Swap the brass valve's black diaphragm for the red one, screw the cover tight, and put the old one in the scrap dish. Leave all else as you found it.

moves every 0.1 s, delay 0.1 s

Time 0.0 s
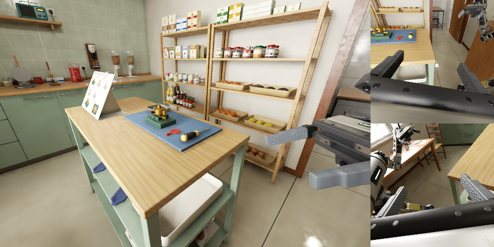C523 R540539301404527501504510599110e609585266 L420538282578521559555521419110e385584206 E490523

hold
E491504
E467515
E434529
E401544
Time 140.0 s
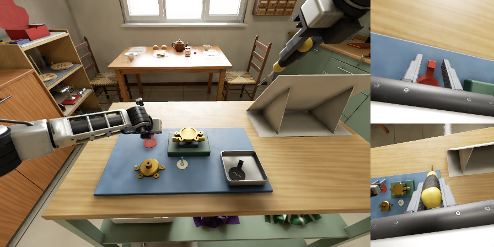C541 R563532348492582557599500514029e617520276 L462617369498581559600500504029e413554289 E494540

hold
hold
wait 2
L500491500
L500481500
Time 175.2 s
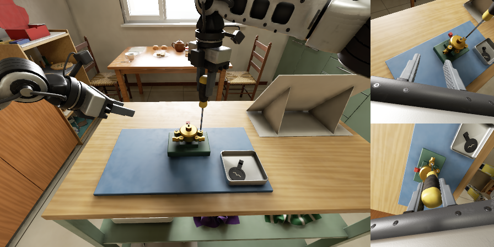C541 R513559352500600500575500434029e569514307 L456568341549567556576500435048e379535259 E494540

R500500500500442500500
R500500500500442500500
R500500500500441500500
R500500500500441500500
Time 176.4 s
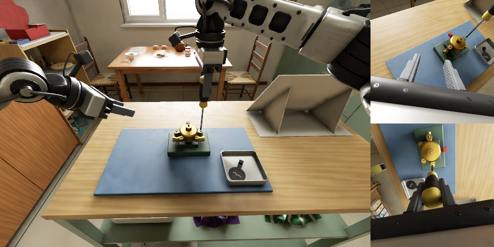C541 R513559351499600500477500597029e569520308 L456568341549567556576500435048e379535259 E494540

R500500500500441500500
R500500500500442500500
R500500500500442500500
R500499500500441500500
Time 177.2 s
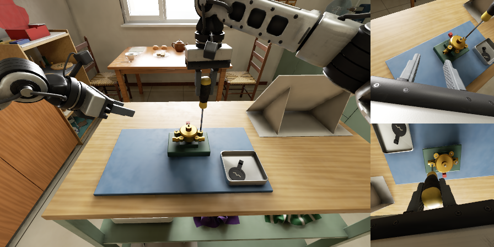C541 R513560352500600500401500485029e569521309 L456568341549567556576500435048e379535259 E494540

R500504500500546500500
R500503500500557500500
R500503500500559500500
R500503500500559500500
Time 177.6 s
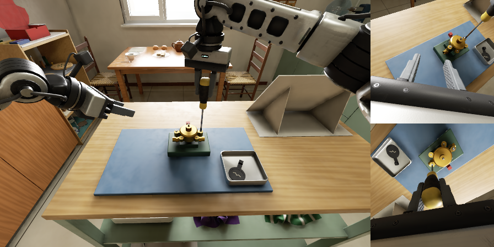C541 R513561352500600500412500548029e569521309 L456568341549567556576500435048e379535259 E494540

R500503500499560500500
R500503501499560500500
R500503500500559500500
R500503500500559500500
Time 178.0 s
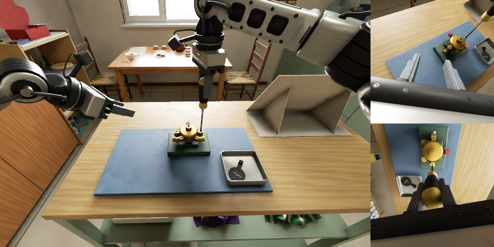C541 R513561352500600500481500598029e569520309 L456568341549567556576500435048e379535259 E494540

R501503500500560500500e501495499
R500503500499560500500
R500503500499559500500
R500503500500559500500
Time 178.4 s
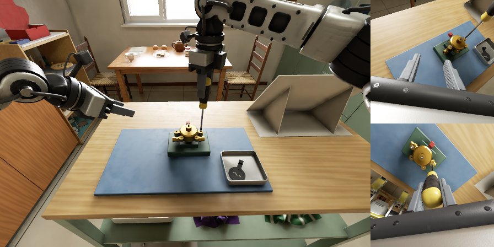C541 R513561352500600500563500577029e570519308 L456568341549567556576500435048e379535259 E494540

R500503500500560500500
R500503500499560500500
R500503500499559500500
R500503500500559500500
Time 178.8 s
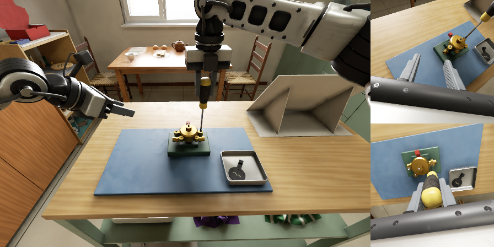C541 R513561352500600500600500501029e569517308 L456568341549567556576500435048e379535259 E494540

R500503500500559500500
R501503500500560501500
R500503500499560500500
R500503500499560500500e499495499
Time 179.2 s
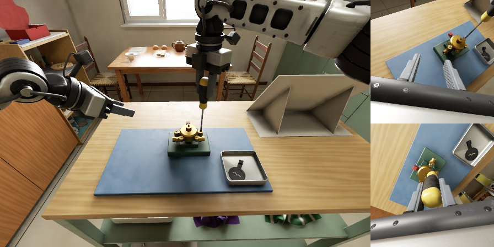C541 R514561352500600500564500423029e570516308 L456568341549567556576500435048e379535259 E494540

R500503500500555500500
R500503500500535500500
hold
hold
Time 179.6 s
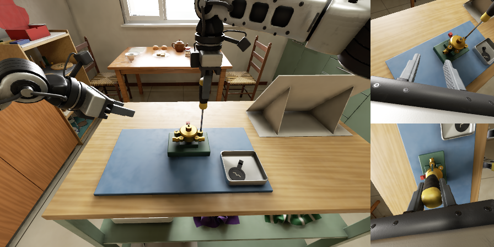C541 R513561352500600500507500400029e570514307 L456568341549567556576500435048e379535259 E494540

hold
R500499500500501500500
R500496500500497500500
R500496500500476500500
R500497500500454500500
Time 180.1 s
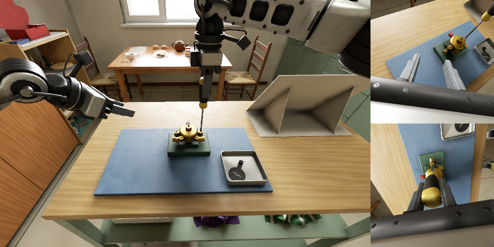C541 R513560352500600500521500402029e569514307 L456568341549567556576500435048e379535259 E494540

R500499500500444500500
R500500500500442500500
R500501500500442500500
R500500500500442500500
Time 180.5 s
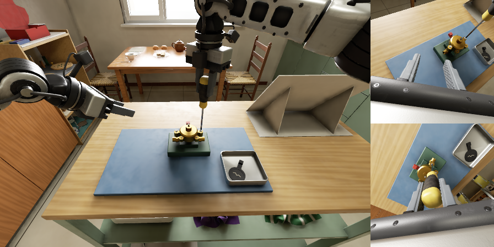C541 R513560352500600500582500443029e569516307 L456568341549567556576500435048e379535259 E494540

R500499501500442500500
R500499500500441500500
R500500500500441500500
R500500500500442500500
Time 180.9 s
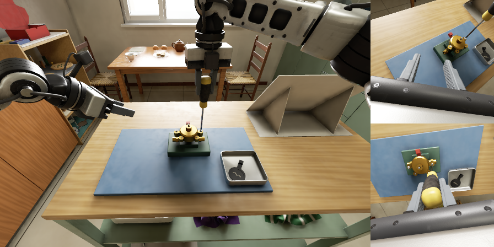C541 R513560352500600500596500527029e569518308 L456568341549567556576500435048e379535259 E494540

R500500500500442500500
R500500500500441500500
R500500500500441500500
R500500500500442500500
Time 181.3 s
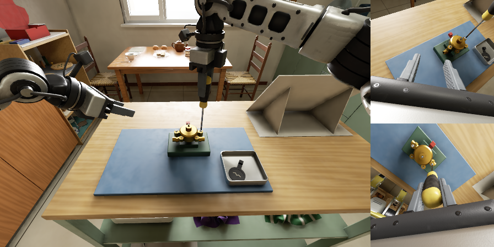C541 R513560352500600500531500595029e569519308 L456568341549567556576500435048e379535259 E494540

R500500499500442500500
R499500499500442500500
R500500500500442500500e500499500
R500500500500441500500
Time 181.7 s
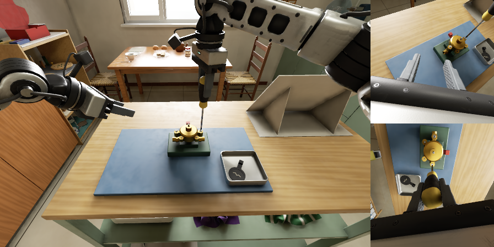C541 R513560352500600500447500585029e569520309 L456568341549567556576500435048e379535259 E494540

R500499500500441500500
R500500500500442500500
R500500500500442500500
R501500500500445500500
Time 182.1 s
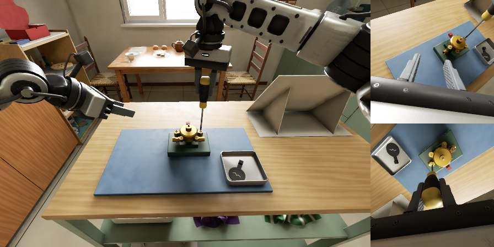C541 R513560352500600500401500513029e569521309 L456568341549567556576500435048e379535259 E494540

R501503500500466500500
R500506500500492500500
R499505500500522499500
R499504500500546499500
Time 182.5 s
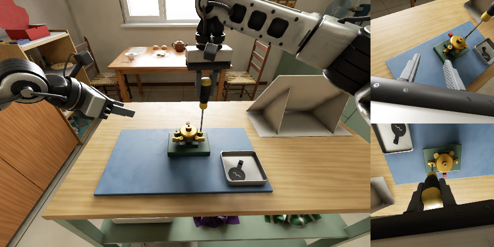C541 R513561352500600500401500489029e570522309 L456568341549567556576500435048e379535259 E494540

R500503500500557500500
R501503500500559501500
R500503500500559500500
R500503501499559500500
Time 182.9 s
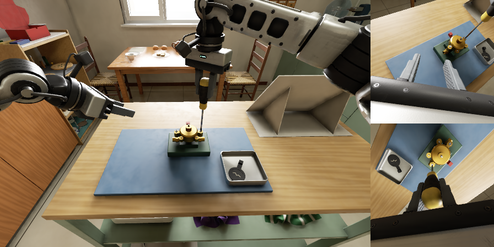C541 R513561352500600500432500574029e569522309 L456568341549567556576500435048e379535259 E494540

R500503501499560500500
R500503500500560500500e501496499
R500503500500559500500
R500503500500559500500
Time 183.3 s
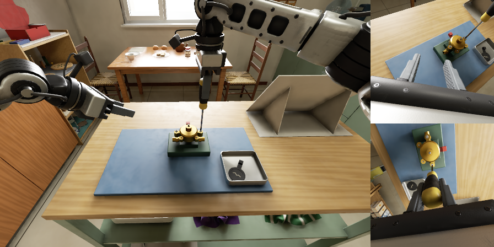C541 R513561352500600500503500600029e569520309 L456568341549567556576500435048e379535259 E494540

R500503500500559500500
R500503500500559500500
R500503500499560500500
R500503501499560500500
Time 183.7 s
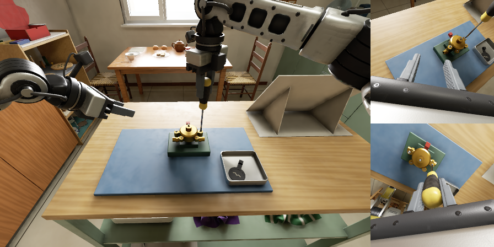C541 R513561352500600500585500553029e570519308 L456568341549567556576500435048e379535259 E494540

R500503500500559500500
R500503500500559500500
R500503500500559500500e501495498
R500503500499559500500
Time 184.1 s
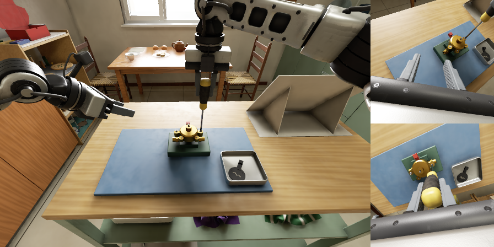C541 R513561352500600500598500479029e570518308 L456568341549567556576500435048e379535259 E494540

R500503500500560500500
R500503500500560500500
R500503500500559500500
R500503500499555500500
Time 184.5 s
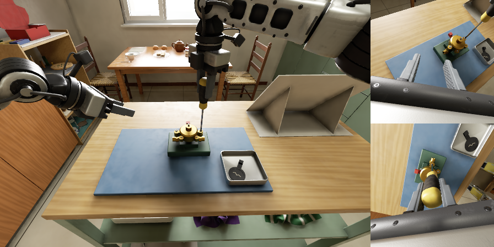C541 R513561352500600500546500411029e570516308 L456567341549567556576500435048e379535259 E494540

R500503500499535500500
R500503500500513500500
R500503500500503500500
hold
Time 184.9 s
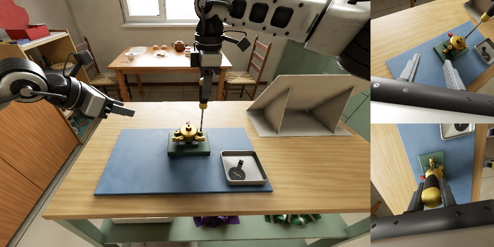C541 R513561352500600500506500400029e570515307 L456568341549567556576500435048e379535259 E494540

R500502500
R500499500
R500496500500496500500
R500496500500476500500
R500497500500454500500
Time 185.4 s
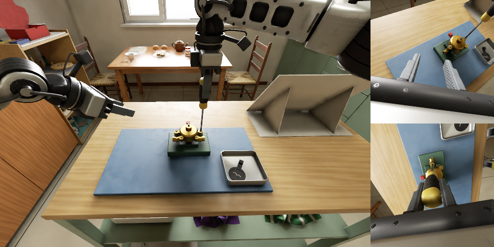C541 R513560352500600500513500401029e570515307 L456568341549567556576500435048e379535259 E494540

R500500500500444500500
R500500501500442500500
R500500500500441500500
R500500500500441500500
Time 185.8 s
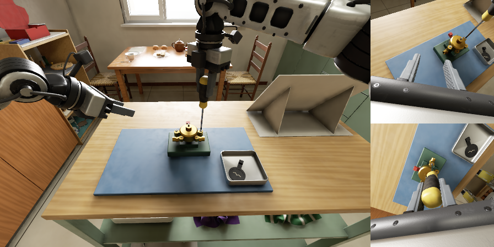C541 R513560352500600500582500443029e569517308 L456568341549567556576500435048e379535259 E494540

R500500500500442500500
R500500500500442500500
R499499500500442500500
R499499500500442500500
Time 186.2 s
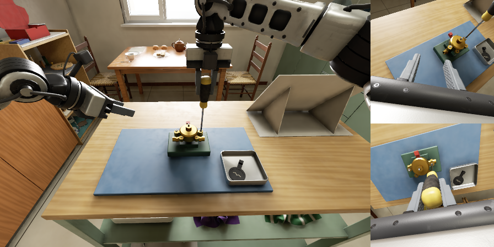C541 R513560352500600500596500526029e569518308 L456568341549567556576500435048e379535259 E494540

R500500500500441501500
R500500500500441501500e501500500
R500500500500442500500
R500500499500442500500
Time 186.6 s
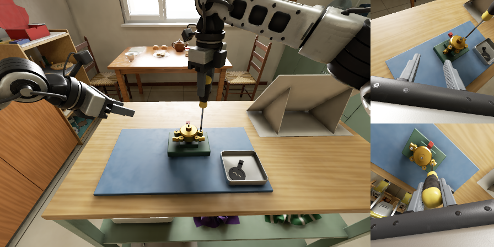C541 R513560352500600500551500586029e569519308 L456568341549567556576500435048e379535259 E494540

R500500499500441500500 L500500500
R500500500500441500500
R500500500500442500500
R500500500500442500500
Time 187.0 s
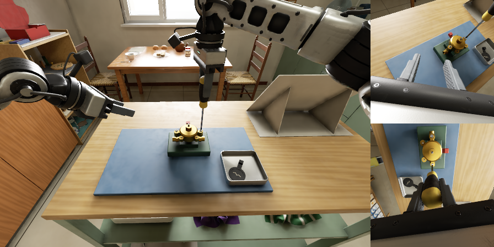C541 R513560352500600500466500594029e569520309 L456568341549567556576500435048e379535259 E494540

R500500500500442500500
R500500500500441500500
R500499500500441500500
R500500500500446500500
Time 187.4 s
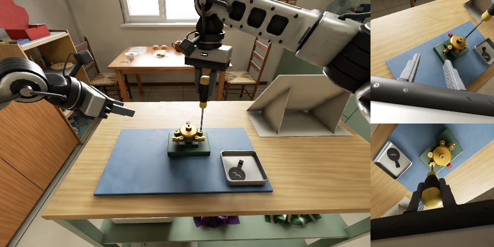C541 R513560352500600500406500534029e569521309 L456568341549567556576500435048e379535259 E494540

R500503500500466500500
R500506500500492500500
R500505500500522500500
R500504500500546500500
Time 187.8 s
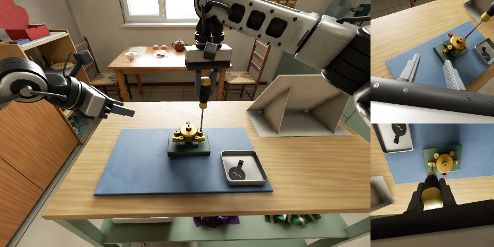C541 R513561352500600500401500485029e569522309 L456568341549567556576500435048e379535259 E494540

R500503500500557500500
R500503500499559500500
R500503500499559500500e502495498
R500503500500560500500
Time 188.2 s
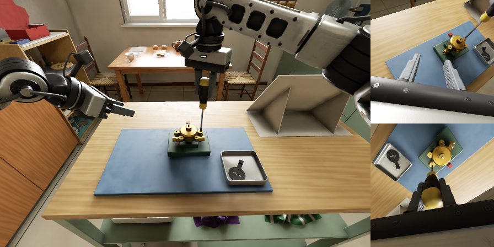C541 R513561352500600500425500566029e569521309 L456568341549567556576500435048e379535259 E494540

R500503500500560500500
R500503500499559500500
R500503500499559500500
R500503500500560500500
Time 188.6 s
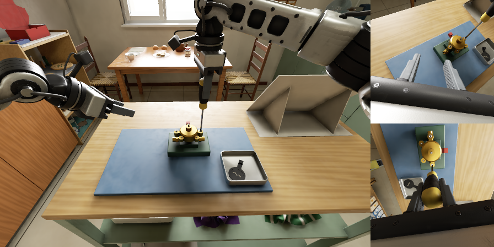C541 R513561352500600500492500600029e569520309 L456568341549567556576500435048e379535259 E494540

R500503500500560500500
R501503500500559500500
R500503500499559501500
R500503500499560500500
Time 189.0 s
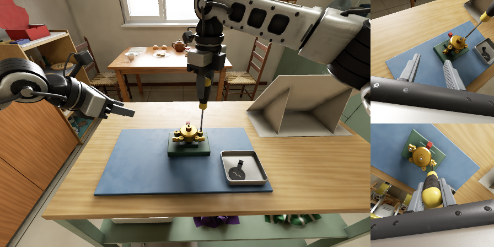C541 R513561352500600500571500570029e570519308 L456568341549567556576500435048e379535259 E494540

R500503500500560500500
R500503500500559500500
R500503500499559500500
R500503500499559500500
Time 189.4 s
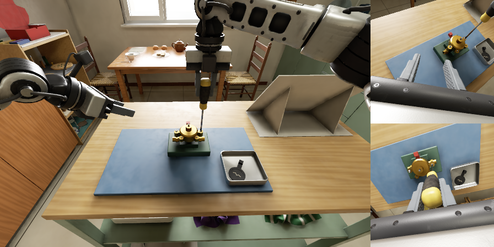C541 R513561352500600500598500479029e570518308 L456568341549567556576500435048e379535259 E494540

R500503500500559500500
R500503500500560500500
R500503500500560500500
R500503500500555500500e501495498
